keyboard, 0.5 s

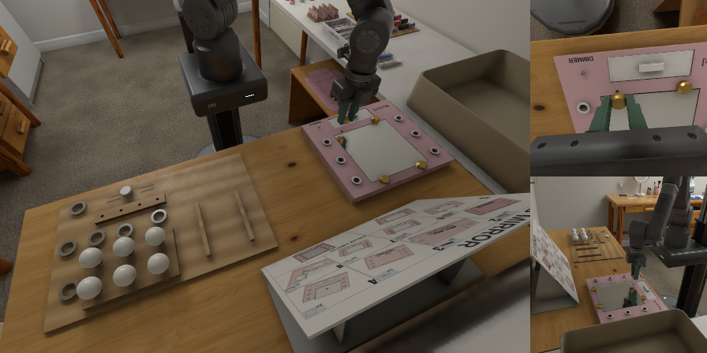R 213 476 545, 0 100 0, 93 0 38, 22. Base. Camera 553, -2 81 59, 100 3 0

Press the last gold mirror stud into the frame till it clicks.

> a1 f27 s2 x22
